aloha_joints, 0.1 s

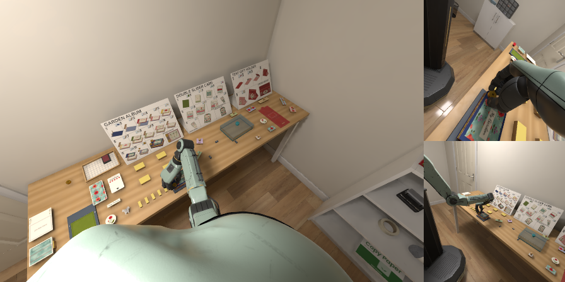R joints -50 22 72 36 -107 -108, 288 421 58, -2 0 -100, -97 26 2, 16, tips 19 39 148, 31 74 150, 8 74 149, -13 49 76. Torso joints 754. Base. Head 33 52. Camera 93 42 928, 52 34 -79, 54 -84 0
[-0.881, 0.376, 1.249, 0.628, -1.874, -1.881, 0.14, 0.019, 0.039, 0.148, 0.031, 0.074, 0.150, 0.008, 0.074, 0.149, -0.013, 0.049, 0.076, 0.754, 0.000, 0.000, 0.000, 0.576, 0.906]

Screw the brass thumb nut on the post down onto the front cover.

[-0.847, 0.270, 1.409, 0.668, -1.737, -1.604, 0.01, 0.019, 0.045, 0.146, 0.030, 0.071, 0.149, 0.008, 0.072, 0.148, -0.013, 0.049, 0.073, 0.754, 0.000, 0.000, 0.000, 0.576, 0.907]
